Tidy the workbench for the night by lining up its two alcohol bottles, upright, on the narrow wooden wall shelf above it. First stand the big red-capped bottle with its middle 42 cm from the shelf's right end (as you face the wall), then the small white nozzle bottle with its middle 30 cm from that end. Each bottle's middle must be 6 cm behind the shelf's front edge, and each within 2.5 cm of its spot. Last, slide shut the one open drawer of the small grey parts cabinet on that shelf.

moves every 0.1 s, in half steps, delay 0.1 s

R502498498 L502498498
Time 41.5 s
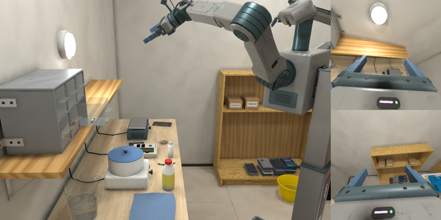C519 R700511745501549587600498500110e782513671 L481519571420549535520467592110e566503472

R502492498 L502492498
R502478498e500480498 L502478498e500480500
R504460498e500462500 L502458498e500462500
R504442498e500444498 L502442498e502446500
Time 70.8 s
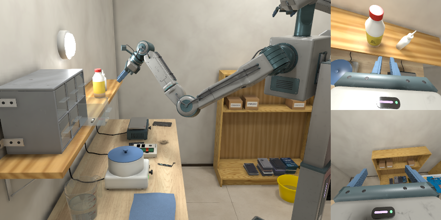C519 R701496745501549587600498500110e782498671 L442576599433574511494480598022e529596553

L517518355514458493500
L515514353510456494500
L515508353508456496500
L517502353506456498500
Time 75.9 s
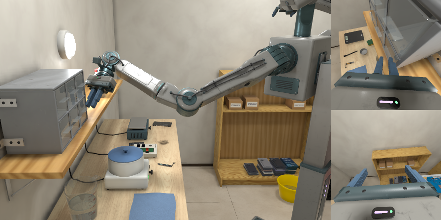C519 R700495745501549587600498500110e782498671 L429580502470568433409500541015e524579514

hold
hold
L520494503
L540490506500500500540
L562486507500500500540
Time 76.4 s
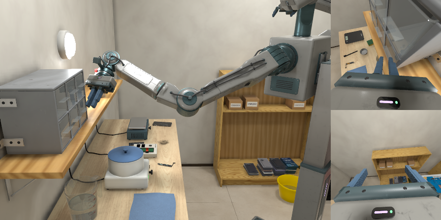C519 R700495745501549587600498500110e782498671 L430580502470568433409500541015e524579513

L574484507500500500540
L570486507500500500540
L556490505500500500540
L534494504500500500540
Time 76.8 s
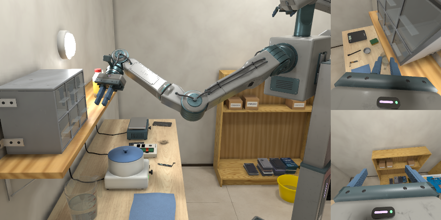C519 R701495745501549587600498500110e782498671 L441578503470568433409500541044e530579500

L516498503502500500529
hold
L502498500
hold
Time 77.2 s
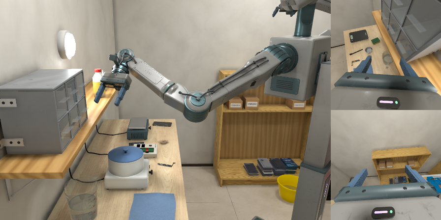C519 R700496745501549587600498500110e782497671 L444578504470568433409500541083e530578498

hold
hold
hold
hold
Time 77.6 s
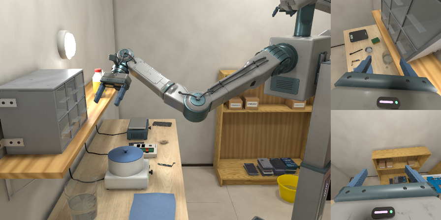C519 R700495745501549587600498500110e782497671 L444577504470568433409500541083e530578498

hold
hold
L515496513500510500500
L529496529500522500500
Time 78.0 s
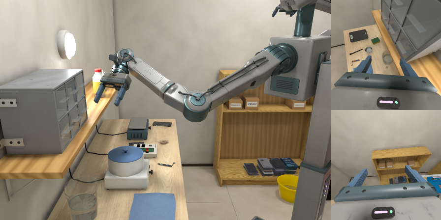C519 R700495745501549587600498500110e782497671 L444578504470568433409500541083e530578498

L542494544500532500500
L548494550500538500500
L551496554500540500500
L549496556500542500500
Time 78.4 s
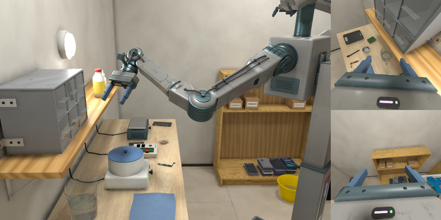C519 R700495745501549587600498500110e782498671 L450577511458568439417500556083e534574489

L544498552500538500500
L536498544502532498500
L525500529
L515500515502510498500
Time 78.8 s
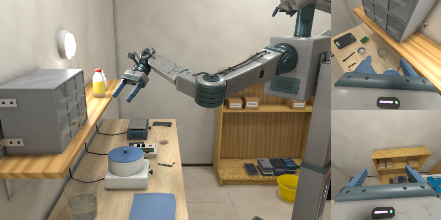C519 R700495745501549587600498500110e782497671 L456577520446567449431500572083e538558477

hold
hold
hold
L502496498
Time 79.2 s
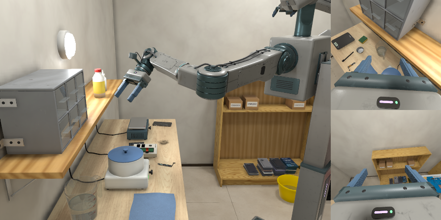C519 R700495745501549587600498500110e782497671 L457578521446568451433500574083e539550475

hold
hold
hold
hold
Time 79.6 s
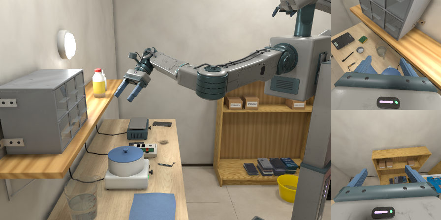C519 R700495745501549587600498500110e782497671 L457577521446568451433500574083e539551475

L502498498
hold
hold
hold
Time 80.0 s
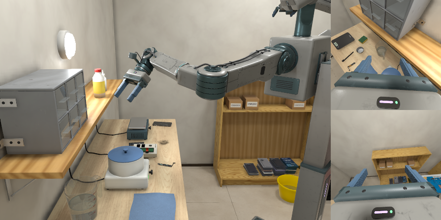C519 R700495745501549587600498500110e782497671 L457577521446568451433500574083e539551475

hold
hold
hold
hold
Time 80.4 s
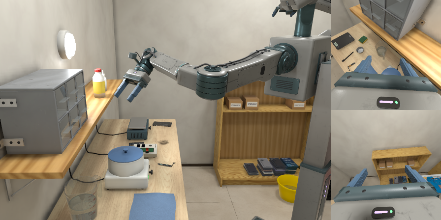C519 R700495745501549587600498500110e782497671 L457577521446568451433500574083e539551475

done
